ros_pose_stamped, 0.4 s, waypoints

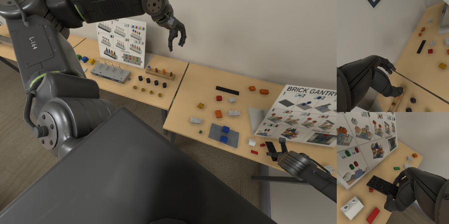R 482 -316 835, 23 22 -95, 53 -85 -7, 16, tips 13 19 91, 14 58 91, 5 37 56, -8 35 49, -18 34 45. L 510 312 1125, 0 -1 -100, -98 18 0, 45, tips 12 -10 104, 20 -68 105, 5 -68 105, -8 -34 55, -18 -33 50. Base. Camera 103 44 1417, 38 29 -88, 61 -79 0
right_pose: {position: {x: 0.4823, y: -0.3163, z: 0.8351}, orientation: {x: -0.951, y: -0.265, z: -0.143, w: 0.077}}
right_gripper: {position: 0.0162}
right_thumb: {thumb_x: 0.0134, thumb_y: 0.0186, thumb_z: 0.0913}
right_index: {index_x: 0.0141, index_y: 0.0583, index_z: 0.0912}
right_middle: {middle_x: 0.0052, middle_y: 0.0366, middle_z: 0.0558}
right_ring: {ring_x: -0.0083, ring_y: 0.0353, ring_z: 0.0493}
right_little: {little_x: -0.0178, little_y: 0.0340, little_z: 0.0449}
left_pose: {position: {x: 0.5096, y: 0.3124, z: 1.1252}, orientation: {x: 0.641, y: -0.767, z: 0.002, w: 0.002}}
left_gripper: {position: 0.0446}
left_thumb: {thumb_x: 0.0123, thumb_y: -0.0105, thumb_z: 0.1045}
left_index: {index_x: 0.0199, index_y: -0.0677, index_z: 0.1048}
left_middle: {middle_x: 0.0053, middle_y: -0.0675, middle_z: 0.1049}
left_ring: {ring_x: -0.0083, ring_y: -0.0342, ring_z: 0.0551}
left_little: {little_x: -0.0180, little_y: -0.0330, little_z: 0.0500}
base: {forward: 0.0000, left: 0.0000, turn_left: 0.000}

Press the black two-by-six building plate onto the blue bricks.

right_pose: {position: {x: 0.4832, y: -0.3178, z: 0.8339}, orientation: {x: -0.951, y: -0.265, z: -0.143, w: 0.078}}
right_gripper: {position: 0.0128}
right_thumb: {thumb_x: 0.0132, thumb_y: 0.0207, thumb_z: 0.0903}
right_index: {index_x: 0.0142, index_y: 0.0551, index_z: 0.0901}
right_middle: {middle_x: 0.0052, middle_y: 0.0371, middle_z: 0.0554}
right_ring: {ring_x: -0.0083, ring_y: 0.0353, ring_z: 0.0487}
right_little: {little_x: -0.0175, little_y: 0.0340, little_z: 0.0445}
left_pose: {position: {x: 0.5109, y: 0.3104, z: 1.1253}, orientation: {x: 0.641, y: -0.767, z: 0.001, w: 0.001}}
left_gripper: {position: 0.0448}
left_thumb: {thumb_x: 0.0121, thumb_y: -0.0105, thumb_z: 0.1045}
left_index: {index_x: 0.0199, index_y: -0.0679, index_z: 0.1048}
left_middle: {middle_x: 0.0052, middle_y: -0.0679, middle_z: 0.1049}
left_little: {little_x: -0.0173, little_y: -0.0331, little_z: 0.0496}
base: {forward: -0.0143, left: 0.0227, turn_left: 0.000}
